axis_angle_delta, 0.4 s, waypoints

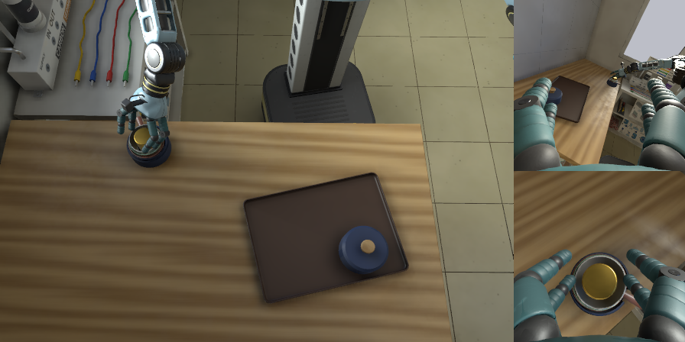R 332 -619 99, 44 -49 -75, -74 -67 0, 65, tips 19 -41 131, 19 41 131, -19 40 131, -19 -40 131. L 483 191 349, 10 -99 -7, -93 -12 34, 112, tips 19 66 131, 19 -66 131, -19 -66 131, -19 66 131. Base. Camera 810 -411 1030, -34 6 -94, 17 99 1

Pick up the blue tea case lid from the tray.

right position: -0.1 0.0 3.4; gripper: 6.6; thumb: 0.0 -0.1 0.0; index: 0.0 0.0 0.0; middle: 0.0 0.1 0.0; ring: 0.0 -0.1 0.0
left position: 0.0 0.0 0.0; rotation: -0.99 0.14 0.01 0.1
base: 0.0 0.0 0.0
